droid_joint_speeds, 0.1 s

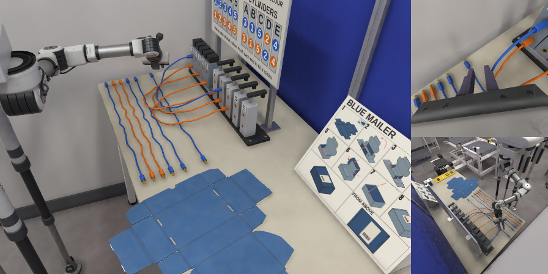R joints -84 79 88 95 145 85 -81, 728 458 94, 25 66 -71, 93 -35 -1, 22. Torso joints 649. Base. Camera 447 -968 847, 26 73 -63, 94 -33 0

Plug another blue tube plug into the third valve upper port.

[0.13, -0.09, 0.04, -0.35, 0.15, 0.25, -0.39, 0.80, 0.000, 0.000, 0.000, 0.00]
